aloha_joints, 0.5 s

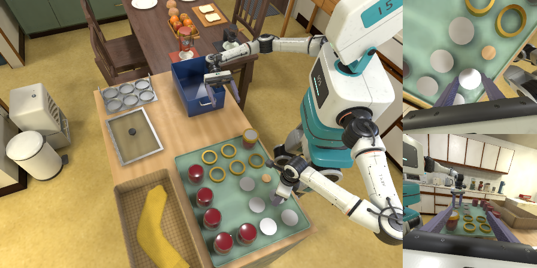R joints 68 29 -74 59 -23 81 -95, 503 -12 184, -32 95 -8, 95 32 0, 104. L joints 85 96 -98 139 -100 81 22, 264 360 30, 0 0 -100, -38 -93 0, 65. Torso joints 385. Base. Camera 553 795 1068, 4 -57 -82, -100 -8 0
[1.479, 1.670, -1.708, 2.429, -1.738, 1.418, 0.384, 0.51, 1.190, 0.513, -1.289, 1.026, -0.395, 1.405, -1.658, 0.82, 0.385, 0.000, 0.000, 0.000]

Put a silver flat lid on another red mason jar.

[1.563, 1.409, -1.592, 2.074, -1.584, 1.546, 0.741, 0.47, 1.183, 0.510, -1.290, 1.018, -0.397, 1.408, -1.668, 0.82, 0.390, 0.000, 0.000, 0.000]
